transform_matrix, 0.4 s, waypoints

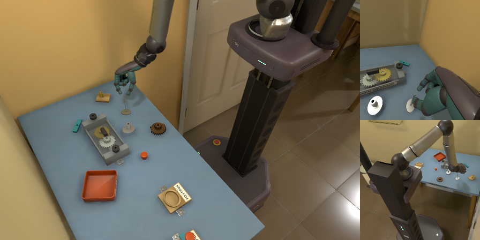R 476 -283 113, 28 29 -92, 71 -70 0, 7, tips 15 31 124, 16 63 125, 6 44 74, -10 41 66, -21 39 59. Base. Camera 834 506 899, -43 -51 -74, -80 59 6
matrix: 0.645 0.712 0.278 0.476 0.652 -0.702 0.286 -0.283 0.399 -0.003 -0.917 0.113; gripper: 0.007; thumb: 0.015 0.031 0.124; index: 0.016 0.063 0.125; middle: 0.006 0.044 0.074; ring: -0.010 0.041 0.066; little: -0.021 0.039 0.059
base: 0.000 0.000 0.000

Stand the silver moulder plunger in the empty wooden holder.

matrix: 0.647 0.710 0.278 0.480 0.651 -0.704 0.283 -0.280 0.397 -0.002 -0.918 0.095; gripper: 0.003; thumb: 0.015 0.035 0.124; index: 0.016 0.059 0.125; middle: 0.006 0.044 0.075; ring: -0.010 0.040 0.066; little: -0.021 0.039 0.060
